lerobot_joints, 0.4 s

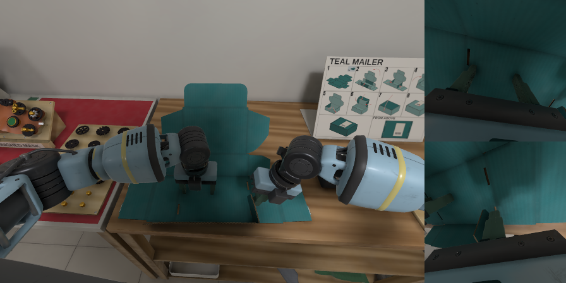R joints 95 34 -92 103 82 -66 61, 452 -71 842, -3 31 -95, 13 -94 -31, 0. L joints 83 27 -78 97 62 -90 74, 475 105 815, 3 0 -100, 12 -99 0, 76. Torso joints 443. Base. Head 9 46. Camera 171 12 1357, 69 11 -72, 16 -99 0
{"right_j1.pos": 95.5, "right_j2.pos": 33.6, "right_j3.pos": -92.5, "right_j4.pos": 103.0, "right_j5.pos": 81.8, "right_j6.pos": -65.8, "right_j7.pos": 60.9, "right_grip.pos": 0, "left_j1.pos": 83.0, "left_j2.pos": 27.0, "left_j3.pos": -78.3, "left_j4.pos": 97.1, "left_j5.pos": 62.2, "left_j6.pos": -90.1, "left_j7.pos": 73.8, "left_grip.pos": 69, "t1.pos": 442.9, "forward.pos": 0.0, "left.pos": 0.0, "turn_left.pos": 0.0, "pan.pos": 9.0, "tilt.pos": 46.1}

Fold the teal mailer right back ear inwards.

{"right_j1.pos": 92.9, "right_j2.pos": 40.7, "right_j3.pos": -89.0, "right_j4.pos": 95.7, "right_j5.pos": 82.1, "right_j6.pos": -57.5, "right_j7.pos": 47.4, "right_grip.pos": 0, "left_j1.pos": 82.2, "left_j2.pos": 27.1, "left_j3.pos": -78.9, "left_j4.pos": 96.6, "left_j5.pos": 61.8, "left_j6.pos": -89.1, "left_j7.pos": 73.1, "left_grip.pos": 69, "t1.pos": 442.6, "forward.pos": 0.1, "left.pos": 0.0, "turn_left.pos": 0.0, "pan.pos": 9.0, "tilt.pos": 46.1}
